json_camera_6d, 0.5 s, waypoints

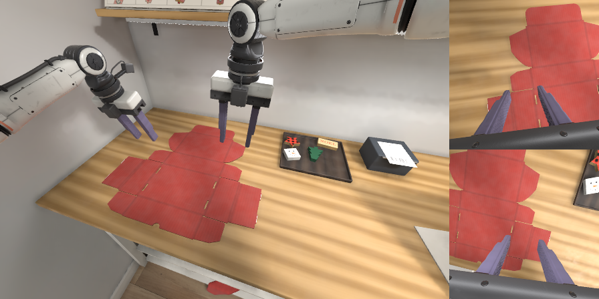R 29 -28 480, -6 73 68, 97 19 -12, 58. L -270 -48 605, 17 59 79, 95 13 -29, 58. Base. Head 0 42. Camera 493, 0 -74 -67
{"right": {"position": [0.029, -0.028, 0.480], "rotation": [0.222, -0.652, 0.725, 0.973, 0.193, -0.124], "gripper": 0.058}, "left": {"position": [-0.270, -0.048, 0.605], "rotation": [0.272, -0.800, 0.535, 0.948, 0.126, -0.293], "gripper": 0.058}, "base": [0.000, 0.000, 0.000], "head": [0.000, 0.732]}

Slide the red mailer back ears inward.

{"right": {"position": [0.040, 0.042, 0.593], "rotation": [0.291, -0.641, 0.710, 0.953, 0.262, -0.154], "gripper": 0.058}, "left": {"position": [-0.278, -0.021, 0.662], "rotation": [0.286, -0.801, 0.527, 0.946, 0.148, -0.288], "gripper": 0.058}, "base": [0.000, 0.000, 0.000], "head": [0.003, 0.731]}
